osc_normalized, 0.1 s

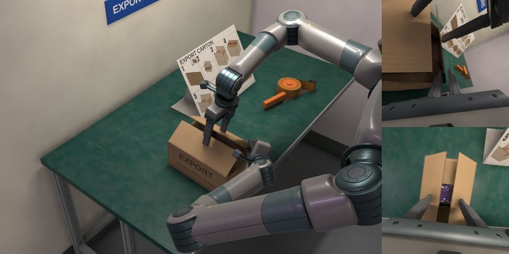R 595 -112 175, 17 -3 -98, -21 -98 -1, 89. L 473 -161 141, 46 -80 -39, -12 -49 86, 17. Base. Camera 98 959 1204, 37 -67 -64, -87 -49 0

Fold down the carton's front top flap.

[-0.004, 0.006, -0.003, 0.000, 0.000, 0.000, -0.41, -0.043, 0.088, 0.051, 0.000, 0.000, 0.000, 0.72, 0.000, 0.000, 0.000]
